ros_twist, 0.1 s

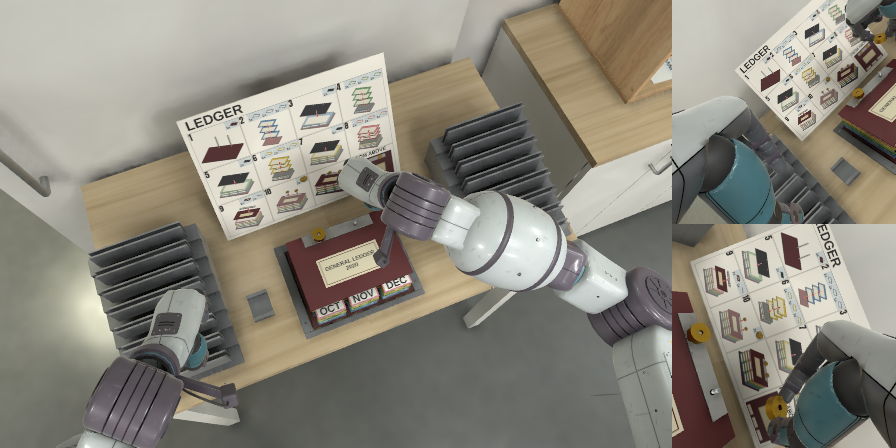R 859 -99 178, 20 -36 -91, 86 51 -1, 8, tips 21 39 153, 23 79 155, 9 55 79. L 687 271 268, 0 1 -100, -96 27 0, 22, tips 21 -28 153, 22 -88 155, 9 -54 92. Base. Camera 464 124 1114, 35 -13 -93, -36 -93 -1

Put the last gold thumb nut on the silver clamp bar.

right_twist: {linear: {x: -0.056, y: 0.103, z: -0.111}, angular: {x: 0.00, y: 0.00, z: 0.00}}
right_gripper: {position: 0.000}
right_thumb: {thumb_x: 0.000, thumb_y: 0.000, thumb_z: 0.000}
right_index: {index_x: 0.000, index_y: 0.000, index_z: 0.000}
right_middle: {middle_x: 0.000, middle_y: 0.000, middle_z: 0.000}
left_twist: {linear: {x: 0.000, y: 0.000, z: 0.000}, angular: {x: 0.00, y: 0.00, z: 0.00}}
left_gripper: {position: 0.022}
left_thumb: {thumb_x: 0.000, thumb_y: 0.000, thumb_z: 0.000}
left_index: {index_x: 0.000, index_y: 0.000, index_z: 0.000}
left_middle: {middle_x: 0.000, middle_y: 0.000, middle_z: 0.000}
cmd_vel: {linear: {x: 0.000, y: 0.000}, angular: {z: 0.00}}
